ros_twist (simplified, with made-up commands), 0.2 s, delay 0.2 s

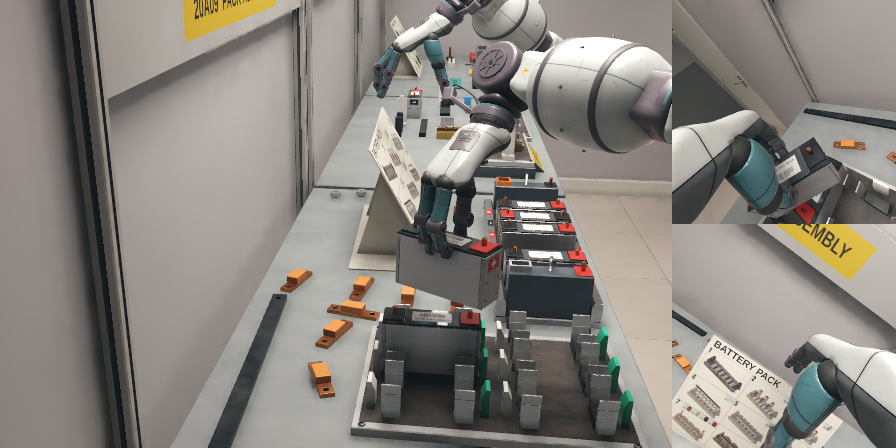R 782 -310 334, 0 0 -100, 100 0 0, 119, tips 21 -14 152, 30 130 154, 6 130 155. L 736 331 239, 0 2 -100, -56 -83 -1, 46, tips 22 -24 153, 30 -90 154, 6 -91 155. Base. Camera 814 1405 660, 8 -93 -35, -100 -8 0

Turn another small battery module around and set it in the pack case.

right_twist: {linear: {x: 0.000, y: 0.000, z: 0.000}, angular: {x: 0.00, y: 0.00, z: 0.00}}
right_gripper: {position: 0.119}
right_thumb: {thumb_x: 0.000, thumb_y: 0.000, thumb_z: 0.000}
right_index: {index_x: 0.000, index_y: 0.000, index_z: 0.000}
right_middle: {middle_x: 0.000, middle_y: 0.000, middle_z: 0.000}
left_twist: {linear: {x: -0.091, y: -0.236, z: 0.038}, angular: {x: 0.03, y: 0.03, z: -1.43}}
left_gripper: {position: 0.031}
left_thumb: {thumb_x: 0.000, thumb_y: 0.000, thumb_z: 0.000}
left_index: {index_x: 0.000, index_y: 0.000, index_z: 0.000}
left_middle: {middle_x: 0.000, middle_y: 0.000, middle_z: 0.000}
cmd_vel: {linear: {x: 0.000, y: 0.000}, angular: {z: 0.00}}
